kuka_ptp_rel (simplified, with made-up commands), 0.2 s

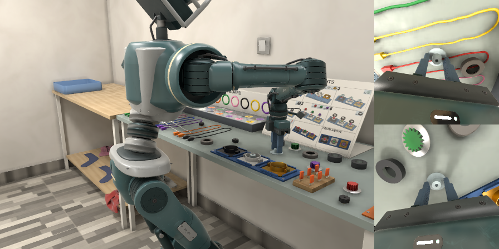R joints 90 26 -111 95 -93 69 -96, 453 -92 21, 0 0 -100, -24 -97 0, 35. L joints 75 89 -103 52 -73 69 -144, 271 736 20, -2 0 -100, 97 -25 -2, 35. Torso joints 370. Base. Camera -372 -1037 456, 41 87 -26, 90 -43 -3

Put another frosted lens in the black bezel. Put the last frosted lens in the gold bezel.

R: PTP_REL {A1 -0.04, A2 -0.06, A3 0.00, A4 -0.09, A5 0.05, A6 0.03, A7 -0.05}
R: GRIP(16.6)
L: PTP_REL {A1 0.05, A2 0.00, A3 0.05, A4 -0.03, A5 -0.06, A6 0.15, A7 -0.03}
L: GRIP(16.7)
